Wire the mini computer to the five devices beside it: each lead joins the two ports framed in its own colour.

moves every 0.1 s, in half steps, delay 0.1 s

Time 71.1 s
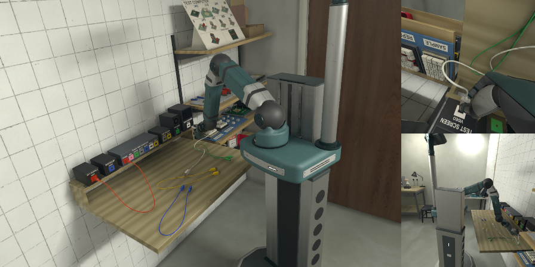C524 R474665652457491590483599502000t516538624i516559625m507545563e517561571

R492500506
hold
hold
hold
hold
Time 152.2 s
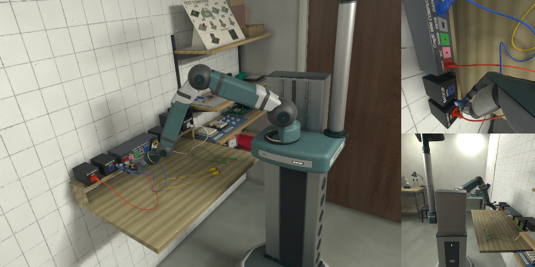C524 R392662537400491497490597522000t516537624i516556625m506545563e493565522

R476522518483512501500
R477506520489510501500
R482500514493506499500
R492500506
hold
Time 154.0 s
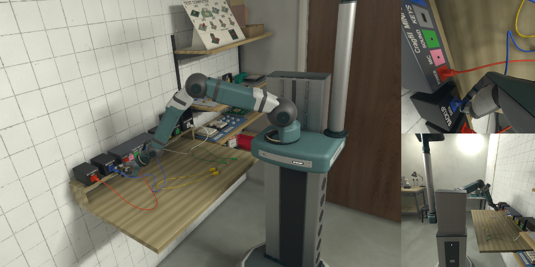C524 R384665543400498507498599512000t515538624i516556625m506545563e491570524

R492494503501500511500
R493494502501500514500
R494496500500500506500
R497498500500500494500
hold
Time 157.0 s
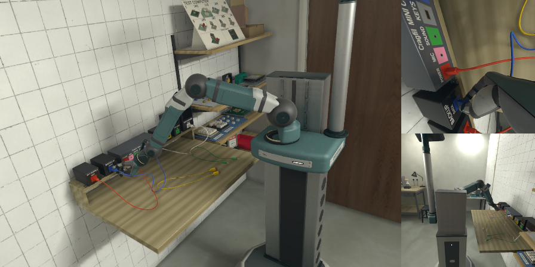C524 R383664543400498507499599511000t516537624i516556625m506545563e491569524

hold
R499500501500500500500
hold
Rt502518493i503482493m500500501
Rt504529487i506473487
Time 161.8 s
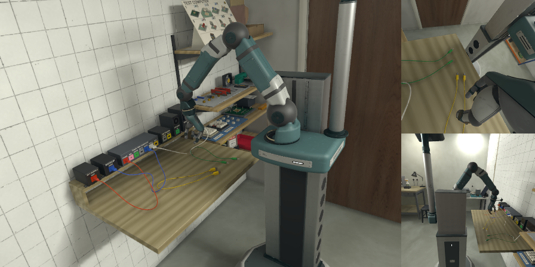C524 R480646572460591512584541464020t515523624i515571625m507544574e532529536

R569498534481522473500
R567500533481522473500
R566500531480522474500
R561500530482522476500
R553500525485518481500
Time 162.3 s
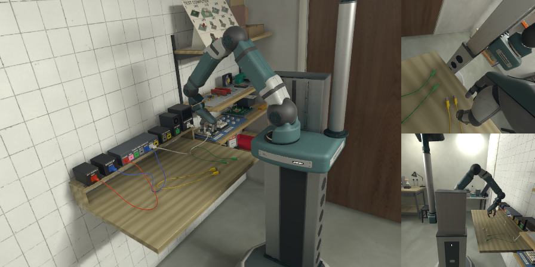C524 R500646581485599500581513443020t515523624i515571625m507544574e532533548

R539500519488514487500
R522500509492508491500
R504500501498504496500
hold
hold
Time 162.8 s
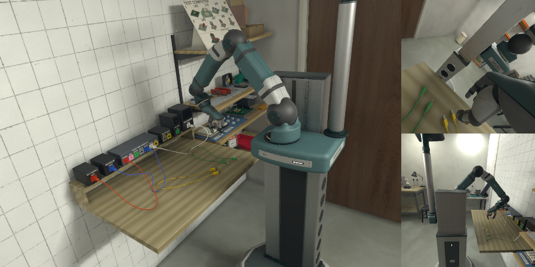C524 R505646584491600495577504437020t515523624i515571625m507544574e532535552

hold
hold
hold
R499500499
hold
hold
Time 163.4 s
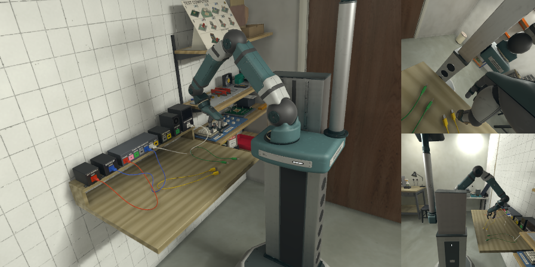C524 R505646584491600496577504437020t515523624i515571625m507544574e532535552

hold
B504500500
B516500500
B531500500
B538500499
B533500499
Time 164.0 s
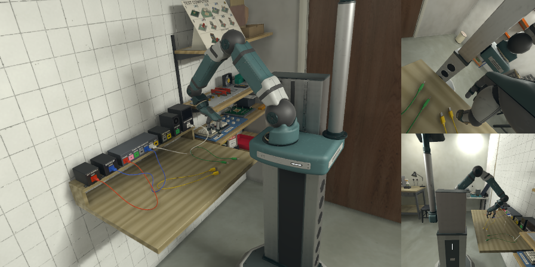C524 R500646577491600495577504437020t515523624i515571625m507544574e525535543

B518500500
hold
hold
hold
hold
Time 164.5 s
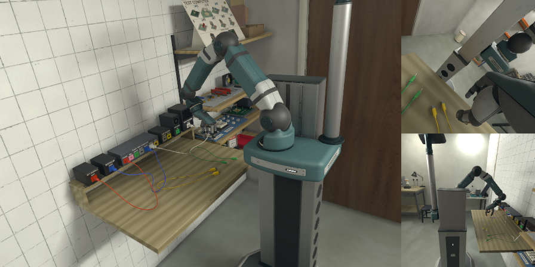C524 R496646572491600495577504437020t515523624i515571625m507544574e523535540

hold
hold
R499518499
R496538499500498500500
R493558499
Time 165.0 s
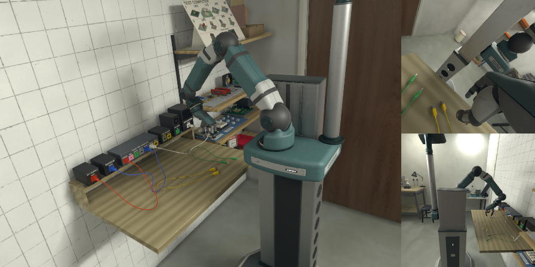C524 R496649571492600495577504437020t515523624i515571625m507544574e521537541

R494570498500498500500
R494580498499496501500
R491582498499496501500
R491578498499496501500
R494570498
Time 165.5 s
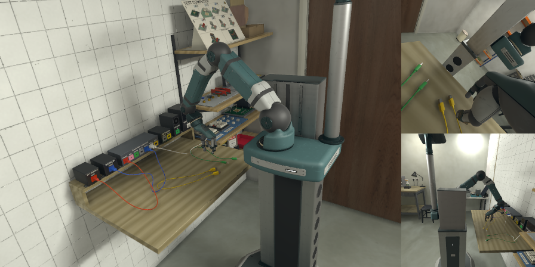C524 R493669571491599494579503439020t515523624i515571625m507544574e512549548

R497556497500498500500
R496542499
R499524499
R500508500
hold
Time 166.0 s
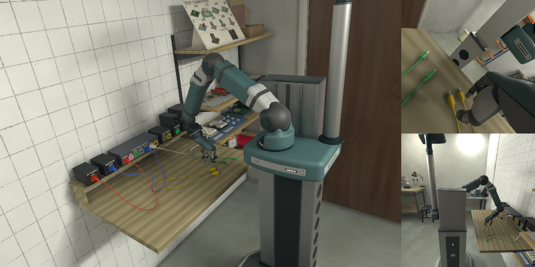C524 R493681570492599493580503440020t515523624i515571625m507544574e509556551

R500500500
R501502501
R513516503500502503500
R523530507500504503500
R520536507
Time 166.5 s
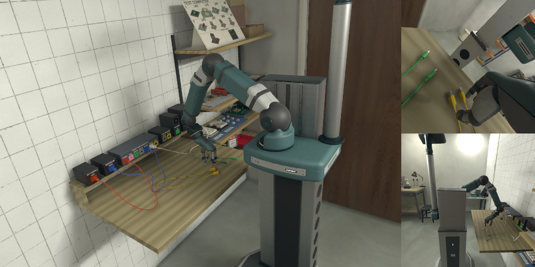C524 R495684571490599494579504439020t515523624i515571625m507544574e510557553

R509538505500502500500
R503534500
R501526499
R500514500
hold
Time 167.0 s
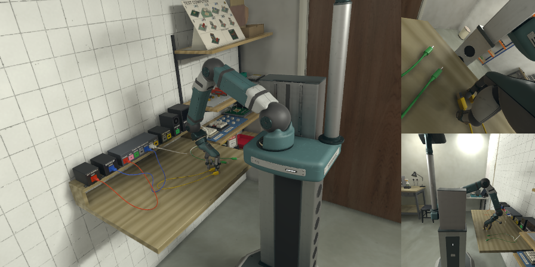C524 R496692572490599494579504438020t515523624i515571625m507544574e508563556

hold
Rt500504500i500495500
hold
Rt500504500i500495500
Rt500503500i500495500
Rt500503500i500495500
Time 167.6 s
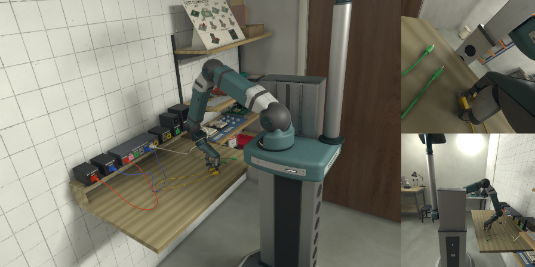C524 R496692572490599494579504438013t515527624i515567625m507544574e508563556

Rt500503500i500495500
Rt500503500i501495500
Rt500503500i501495500
Rt500503500i501494500
Rt500498500i501494500
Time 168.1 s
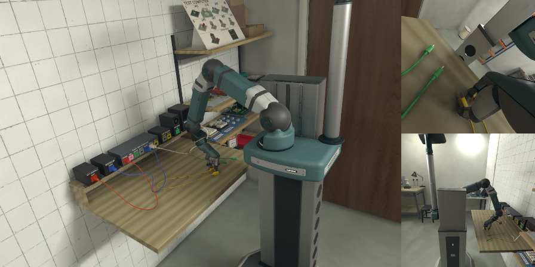C524 R496692572490599494579504438006t515531624i516560626m507544574e508563556

Rt500502500i500497499
Rt501507498i501494497m500500498
R500500500t501512496i501492496m500500497
Rt501511497m500500497
Ri501492497m500500497
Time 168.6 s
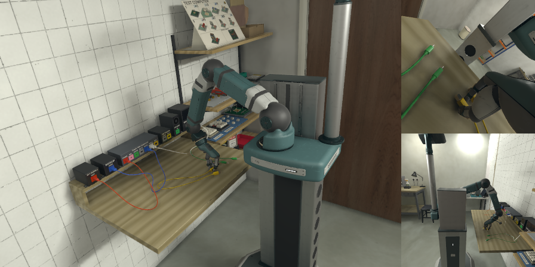C524 R496692572490599494579504438003t515533624i516557625m507544571e508563556

Rm500500497
Rm500500497
Rm500500497
hold
Rm500500497
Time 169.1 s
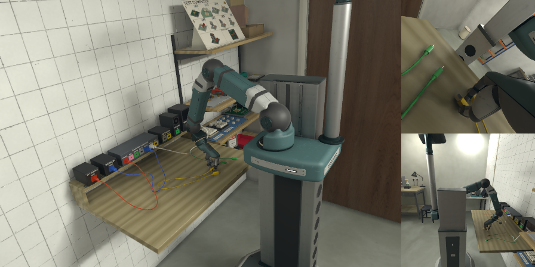C524 R496692572490599494579504438002t515533624i516557625m507544567e508563556

hold
Rm500500497
hold
hold
R501480501501492508500t501507498i501493498m500501499
R503462503501484517500t501506498i501494498
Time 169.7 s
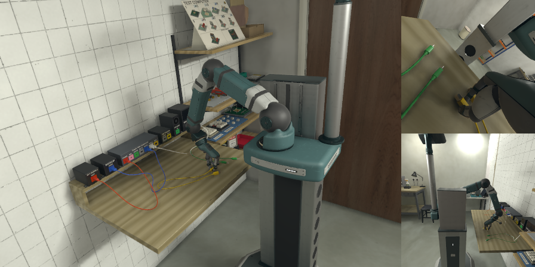C524 R496690572488599493580506440003t515533624i516557625m507545563e509561555

R504456501500478521500t501505499i501495499
R503460503500474524500m500500501
R499470504500470524500i501495499
R499480504500470524500t501505499
R498488506503470524500m500499501
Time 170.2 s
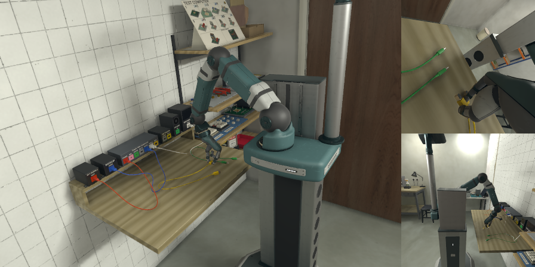C524 R496681573467594488589527464003t515533624i516557626m507545564e516549551

R496490507504470522500t501504499i500496498
R495492506506468521500m500500502
R495496506506468521500
R496496507507468519500
R496498507505468518500
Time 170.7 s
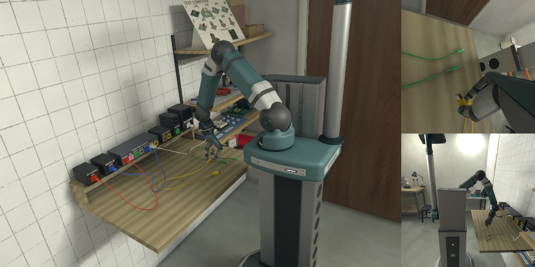C524 R494679574455587481589544489003t516533624i516557625m507545566e520543549

R493498507507468517500
R495498506509468516500
R495498506509466516500
R493498507511466515500
R492500509511466515500
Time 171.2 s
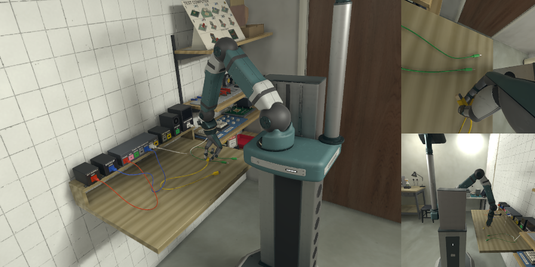C524 R492678576449581472578557524003t516533624i516557625m507545566e523541548

R493500507511466512500
R493500505512466511500
R492500506513466512500
R492500506513466509500
R493500507513466509500
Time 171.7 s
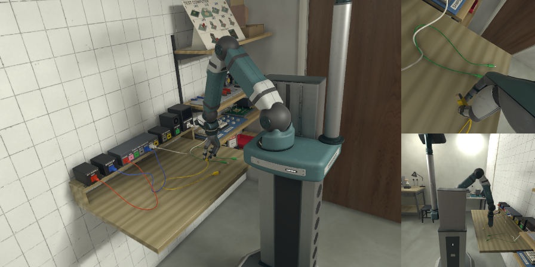C524 R490678578452580464560560553003t516533624i516557625m507545566e524540547

R493500507515466508500
R492500506515466508500
R492500506516466506500
R492500506516466506500
R492500506517468505500
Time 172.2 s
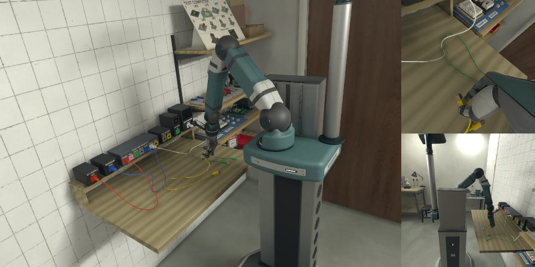C524 R489679579458582461538554575003t516533624i516557625m507545566e524540547

R490502505517468505500
R492502503519466503500
R492502503517466502500
R492502503518468500500
R492504503520468502500
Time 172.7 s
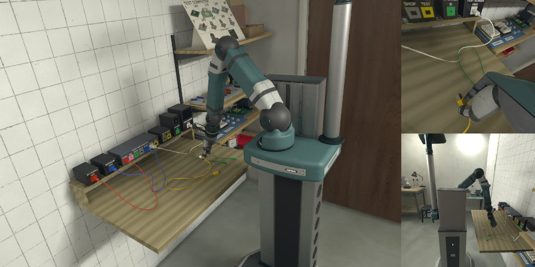C524 R487679581468587464510541591003t516533624i516557625m507545566e524540547

R492504503520468502500
R492504503520468499500
R492506503520468499500
R492508503521468497500
R493510502523468499500
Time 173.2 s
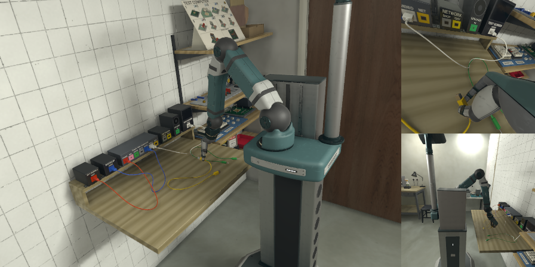C524 R485681582479594474479521595003t516533624i516557625m507545566e522542548

R494512500523470499500
R494522500522470496500
R496532499523474499500
R499540499519490506500
R503542497512506516500
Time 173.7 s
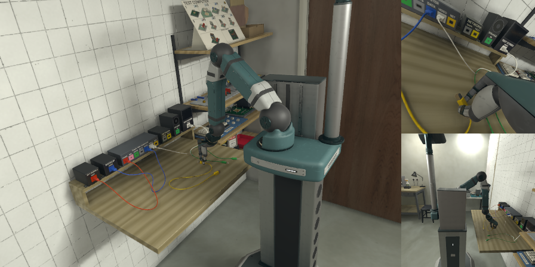C524 R484688583483598488460504592004t516533624i516557625m507545566e517549553

R505528497503518521500
R504512498496526523500
R504504498494528524500
R506504500495528527500
R506504500495528527500
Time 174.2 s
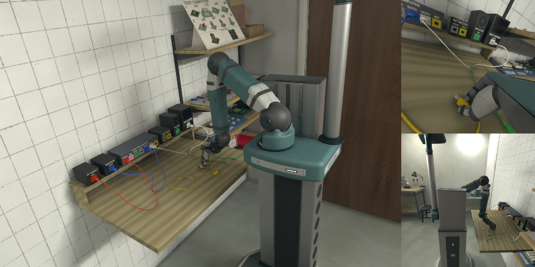C524 R484692583460592493481499598003t516533624i516557625m507545566e515557557

R505504497496526529500t499505499i500497500
R505504497498524530500
R504506498499524531500i501496499
R504506498501522533500i501494498
R505508497502520534500
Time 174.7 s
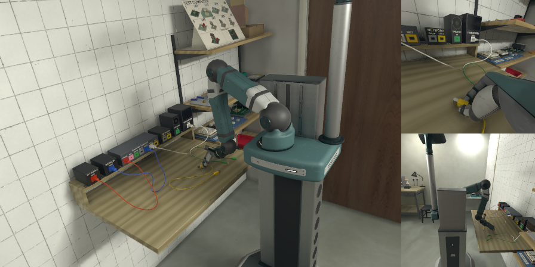C524 R485692582436577503504499600003t515534624i516558626m507545566e512567562

R504508498502518534500
R503508497505516534500
R503508497506514535500
R503508497505512534500
R501508499506510529500
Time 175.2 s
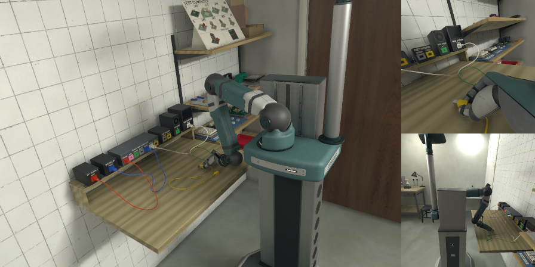C524 R485693582416552516519500598003t516534624i516558625m507545566e509584566

R501506499506506524500
R500504500502504513500
hold
Ri501495499
Ri501496499m499499501
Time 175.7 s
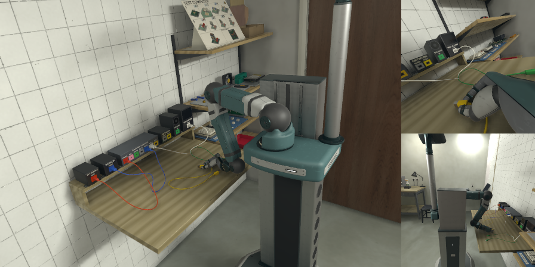C524 R485693582412543519521500598003t516533624i516557626m507545566e508590567

R500496500500500500500i501495499m499499502
R500468500495502506500t500507498i501492498m500500501
R500436500489506512500t500506498i501493498m500500499
R500410500485508516500
R500396500481510518500t501508498i501492497m500500498
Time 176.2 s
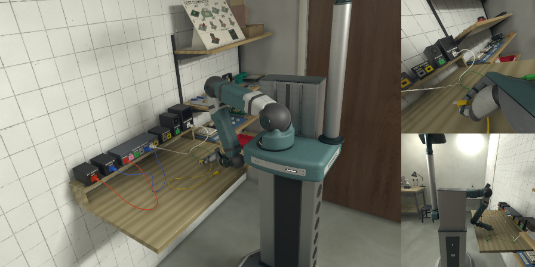C524 R485681582409537520525509597002t515533624i516557626m506544566e510578565

R494392498479510521500t501509497i501491497m500501498
R488396495477508523500t501511497i501490497m500501498
R477412493475508526500t501512496i501489496
R467430492473506527500t501513496i502487495m500500499
R458450490472504526500t502515496i503486495m500500499
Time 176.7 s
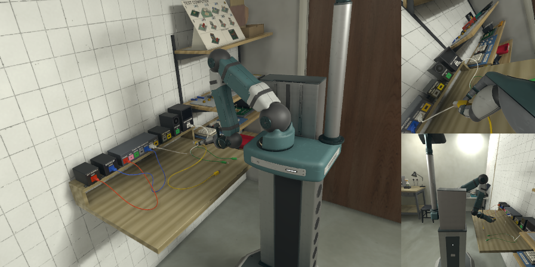C524 R480655581404521520527536589002t515534624i516556626m506545564e516549551

R452462487470504524500
R447472485470502524500t502515495
R445480483470502524500
R442488484469502523500
R440492484467502522500
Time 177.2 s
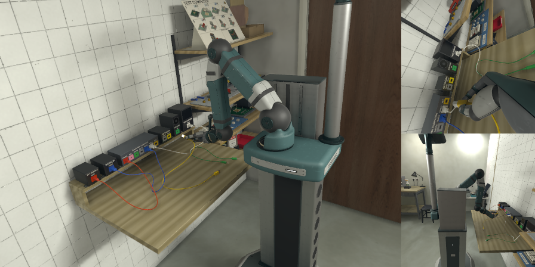C524 R466647577402504520518565574001t515535624i518557626m506545563e515541540

R438496483467504519500
R437498481467504519500
R435500480467504519500
R434502479466506518500
R434502479464506516500
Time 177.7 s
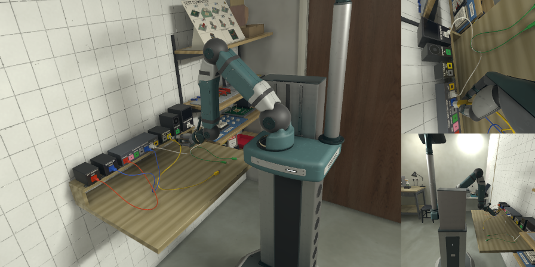C524 R448647572404492525505588547001t515535624i518557626m506545563e511540533

R435500480465506515500t503513496i501485494
R435500480465508515500
R437500481467508513500
R446500482471506509500
R459500485478506507500
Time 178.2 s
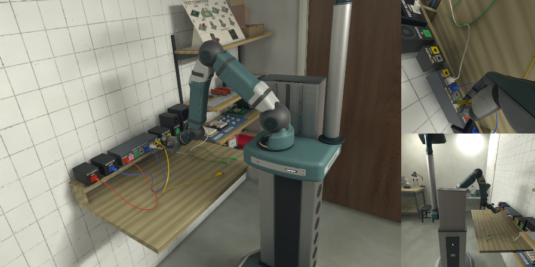C524 R433647569407490534497598521002t516534624i516557626m506545563e507541528

R478498491488504505500
R491500495
hold
hold
B499500500
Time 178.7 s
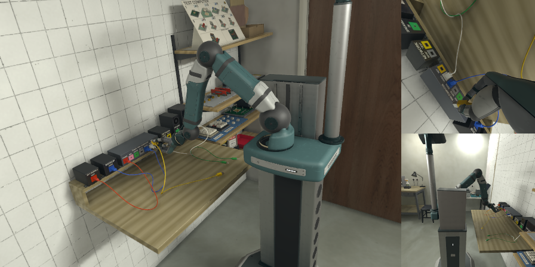C524 R430647567407490536495599515002t516534624i516557626m506545563e506541527

B493500500
B481500500
B467500500
B456500501
B447500501
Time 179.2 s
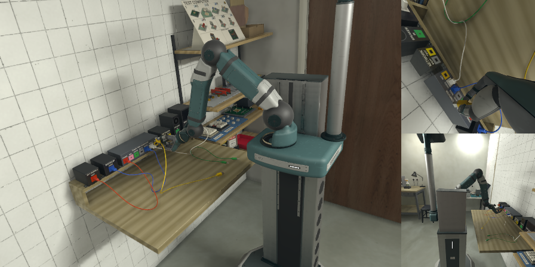C524 R438647578407490536495599515002t516534624i516557626m506545563e514541537

B441500501
B437500500
B438500500
B442500500
B449500500
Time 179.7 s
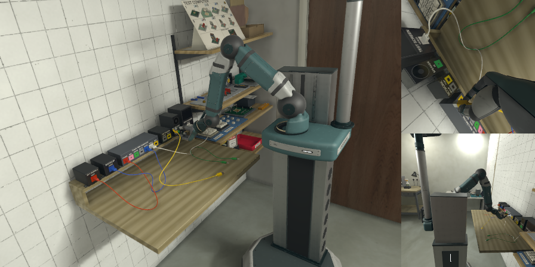C524 R457647603407490536495599515002t516534624i516556626m506545563e533541563

B458500500
B469500500
R499500499 B483500500
hold
hold
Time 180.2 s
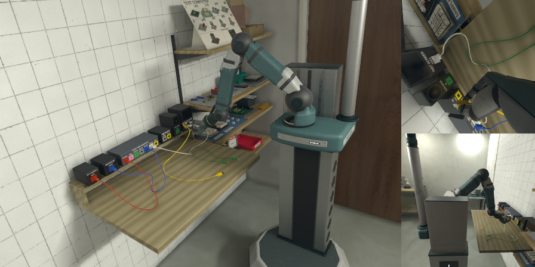C524 R466647614407490536495599515002t516534624i516556626m506545563e542541574

hold
hold
hold
hold
R478500480500494500500
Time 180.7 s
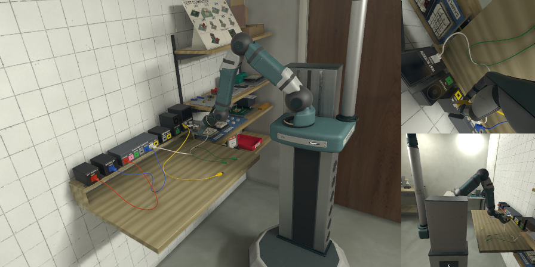C524 R466647614407490536495599515002t516534624i516556626m506545563e542541574

R455502460500488500500
R437504444500486500500
R427504435499484499500
R422510434499484499500
R424522438500484500500
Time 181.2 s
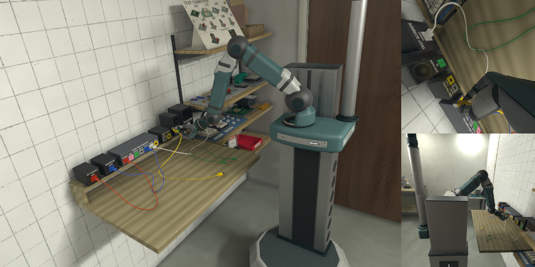C524 R449648600403490524494599514002t516534624i516556626m506545563e536545568

R436550454500488500500
R450572475
R460572497499498499500
R468558512
R473534521501502499500
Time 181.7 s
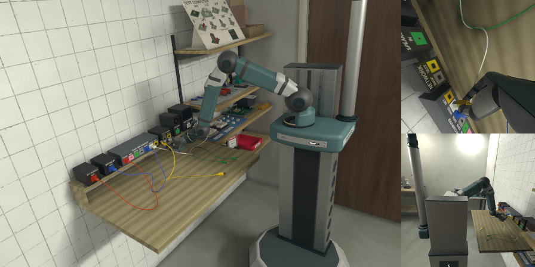C524 R436664595402491519493599513002t516534624i516556626m506545563e524560567

R476512521t500514495i502484494
R482500514500502500500
R491500508
hold
hold
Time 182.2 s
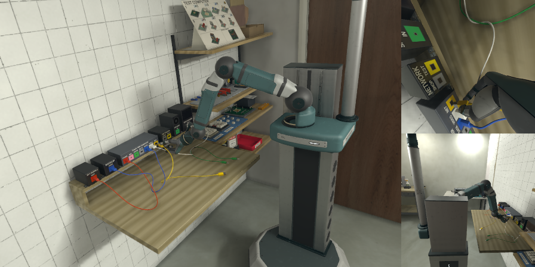C524 R431665598402491520493599514002t514534624i516556626m506545563e523564569

hold
R497498500498500493500
R496496502495500485500
R495494503495500482500
R495496503495500482500
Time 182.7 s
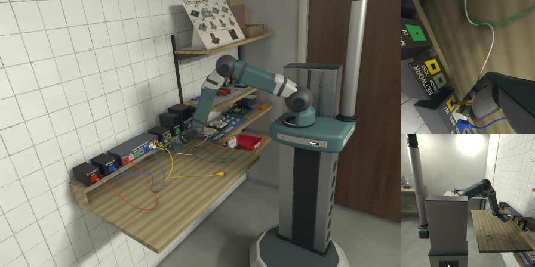C524 R431665599402501520504599511002t514534624i516556626m506545563e524561568

R495498503
R495498506
R493500507
R491500508500502500500
R493498507500502503500
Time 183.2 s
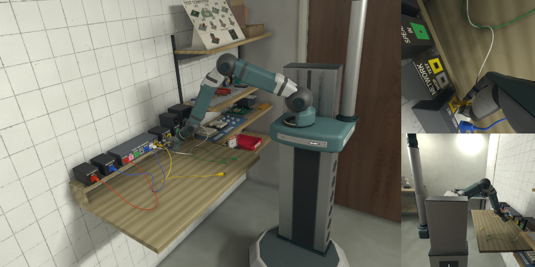C524 R429665600402505521507599510002t514534624i516556626m506545563e524561569

R496496507502500507500
R498494506505500515500
R497494503505500518500
R497496503502500507500
R497498503498500496500
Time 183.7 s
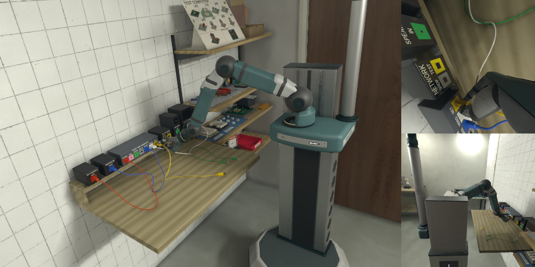C524 R429665601402496521499599512002t515534624i516557626m506545563e523563569

hold
hold
R499496501500500500500t502518494i503481492
R499496504t504528488i506471485m500500501
R496496504t504533485i507466481
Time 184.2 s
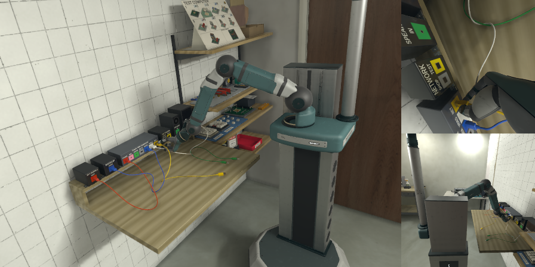C524 R429665601402499521501599511001t515535624i516556626m506545563e524562569

R495494506m500500499
R488492511m500500499
R481490515500502500500t505533484i507466481
R474490520
R473494521
